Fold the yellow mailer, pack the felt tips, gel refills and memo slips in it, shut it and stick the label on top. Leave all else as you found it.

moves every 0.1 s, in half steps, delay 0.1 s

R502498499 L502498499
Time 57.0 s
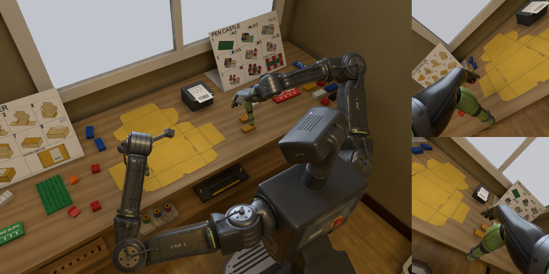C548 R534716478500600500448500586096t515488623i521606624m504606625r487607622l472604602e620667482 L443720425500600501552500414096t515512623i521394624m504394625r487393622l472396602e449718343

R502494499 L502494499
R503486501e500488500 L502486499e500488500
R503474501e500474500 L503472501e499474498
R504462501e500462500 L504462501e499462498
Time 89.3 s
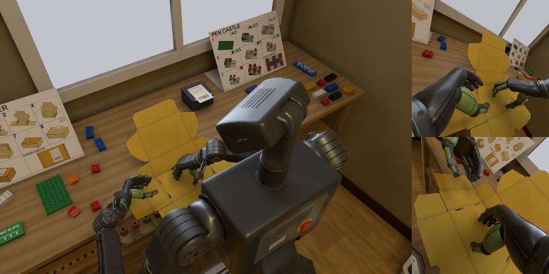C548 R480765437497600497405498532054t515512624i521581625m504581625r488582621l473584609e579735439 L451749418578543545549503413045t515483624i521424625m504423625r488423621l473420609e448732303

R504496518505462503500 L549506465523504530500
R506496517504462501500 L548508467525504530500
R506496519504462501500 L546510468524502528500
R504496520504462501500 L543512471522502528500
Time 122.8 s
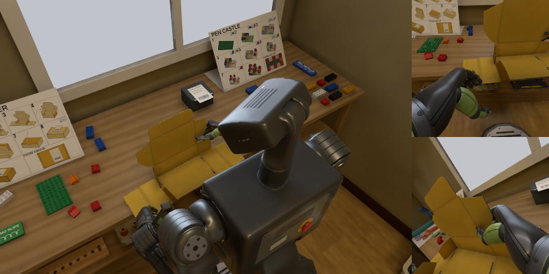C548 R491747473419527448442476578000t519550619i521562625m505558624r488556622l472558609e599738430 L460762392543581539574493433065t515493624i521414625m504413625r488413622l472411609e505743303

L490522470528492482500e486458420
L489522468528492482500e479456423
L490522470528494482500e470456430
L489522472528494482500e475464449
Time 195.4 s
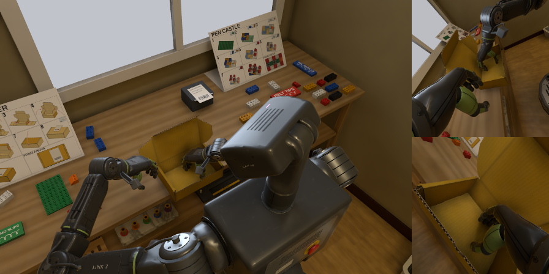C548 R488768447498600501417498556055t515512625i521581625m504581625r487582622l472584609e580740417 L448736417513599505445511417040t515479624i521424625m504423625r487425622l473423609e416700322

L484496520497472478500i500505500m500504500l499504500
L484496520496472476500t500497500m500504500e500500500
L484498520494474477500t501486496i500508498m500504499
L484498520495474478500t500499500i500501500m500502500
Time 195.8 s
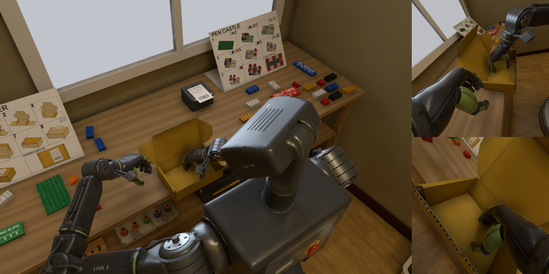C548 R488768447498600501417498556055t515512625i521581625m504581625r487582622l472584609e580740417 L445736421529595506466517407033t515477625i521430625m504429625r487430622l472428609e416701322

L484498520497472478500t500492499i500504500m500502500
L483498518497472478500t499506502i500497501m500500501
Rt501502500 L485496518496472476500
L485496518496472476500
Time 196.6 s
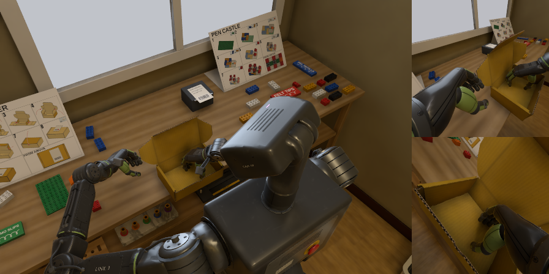C548 R488768447498600501417498556055t515512624i521581625m504581625r487582622l472584609e580740417 L438735430557581517511513402030t515475625i521431625m504431625r487430622l472428609e418704322

L484498522496474476500
L484500522496474476500
L486500522494472477500
Rm499500500 L491498522495474478500
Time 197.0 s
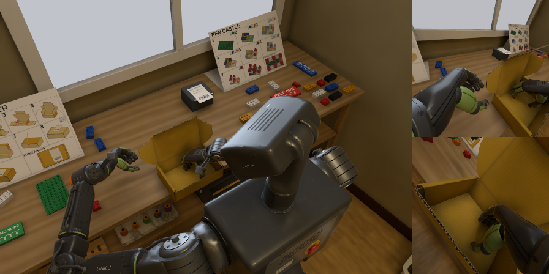C548 R488768447499600501417498556054t515512624i521581625m505581625r487582622l472584609e580740417 L434735435566570527532506406030t515476625i521431625m504431625r487430622l472428609e418705323

L511496526497484486500
L533498523
L543498509
L541498491e494492489
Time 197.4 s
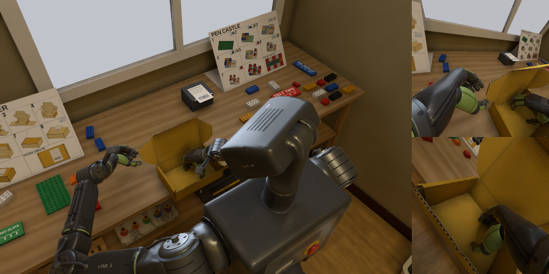C548 R488768447499600501417498556054t515512624i521581625m504581625r487582622l472584609e580740417 L436735440569564534544499410030t515476625i521431625m504431625r487430622l472428609e419706326

L535498472501496502500
L532496462500494500500
L532498458500490500500i500501500
L537500460500488500500i500502500
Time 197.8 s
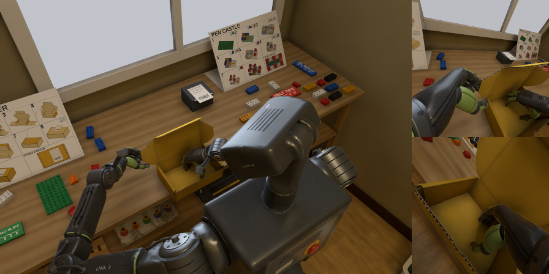C548 R488768447498600501417498556055t515512624i521581625m504581625r487582622l472584609e580740417 L443734436568564536547500411031t515476625i521429625m504431625r487430622l472428609e418704321

Rt501504500 L544500466500486500500
L548498473499484498500m499500500
L554498484499482498500i500503500
L557498494500480500500m500501499
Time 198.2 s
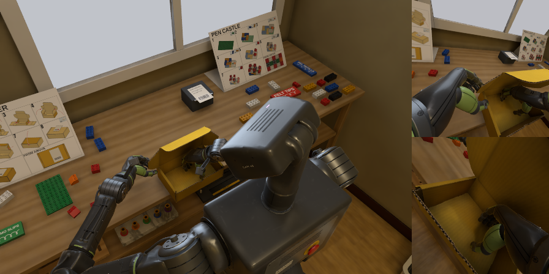C548 R488768447498600501417498556054t515512624i521581625m504581625r488581622l472584609e580740417 L451735429563564543556500417031t515476625i521429626m504430626r487430622l472428609e419706313

L558496508500480500500i500504499
L555496520500478500500
Rm501502501 L551498532500474500500i501505499
Rr500501500 L542496539502470499500i501505499e551560557
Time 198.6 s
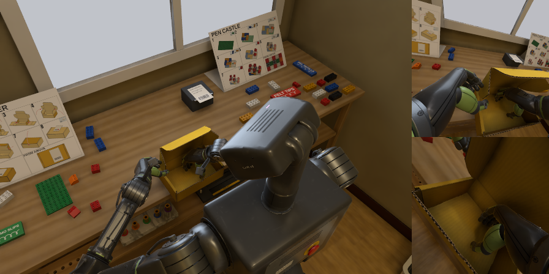C548 R488767447498600501417498556054t515512624i521581625m504580625r487581622l472584609e581740417 L461735430555565552569500427031t515476625i520429626m504431625r487430622l472428609e425717315

L533498542502468499500
L525498542500470500500
Rm499499499 L516500528498480501500i500499501
Rt501501500 L506500506498496501500i500497501
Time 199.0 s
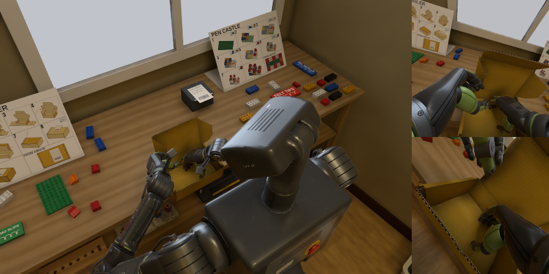C548 R488768447498600501417498556053t515514624i521581625m505582626r487582622l472584609e580740417 L467734438543564564583500445028t515476625i521435624m504431625r487430622l472428609e436728327

Rt501500500 L501500477500514500500i500496501
L498500450500526500500
Rt501500500 L497500434500530500500i500497500
Rt501499500 L499498433499528498500
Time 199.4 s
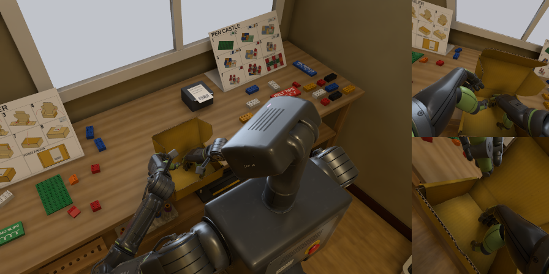C548 R488768448498600501417498556052t515514624i521581625m504581625r487582622l472584609e580740417 L468735434546564561579500439029t515476625i521432625m504431625r487430622l472428609e434727323

L501498458499518498500m500500501
L501496485
hold
Rt501499501
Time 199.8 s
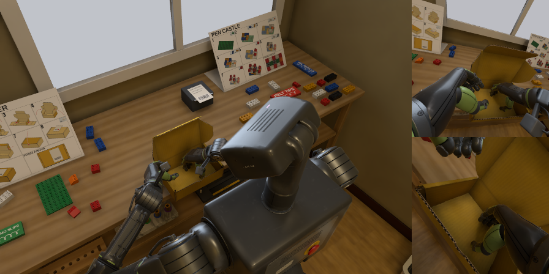C548 R488768447498600501417498556053t515513624i521581625m504581625r487582622l472584609e580740417 L468735425555564554571500429030t515476625i521430625m504431626r487430622l472428609e428720313

hold
Rt501498501
L502500499
hold
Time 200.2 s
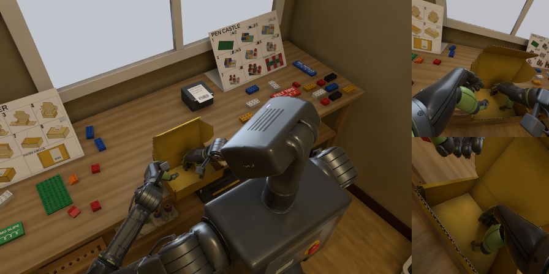C548 R488768448498600501417498556053t515513625i521581625m504581625r487582622l472584609e580740417 L468734425555564554571499429030t515476625i521430625m504431626r487430622l472428609e428720313

L500500500
hold
Rt501497500
L502498499
R504496499 L492494488e489484487
R504478499 L472484467e477462461
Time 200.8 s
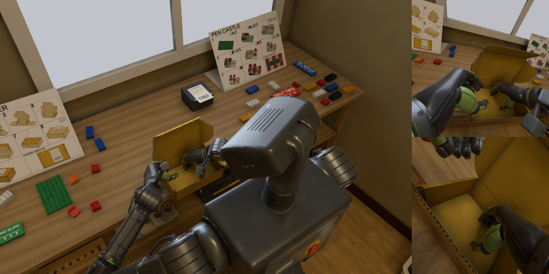C548 R488768448498600501417498556053t515513624i521581625m504581625r487582622l472584609e580740417 L468735425555564554571499429030t515476625i521430625m504431626r487430622l472428609e428720313

R499470498504504505500t500504500i500498500m500499500r500498500l500497500 L458476451e470444441
R492480496507512508500t500515499i500493500m500497500 L454474446
R489494497509518509500t499504499i500495500m500496500r500495500l500496500 L454474446
R487498498512520511500t500507499i500495500 L453476448
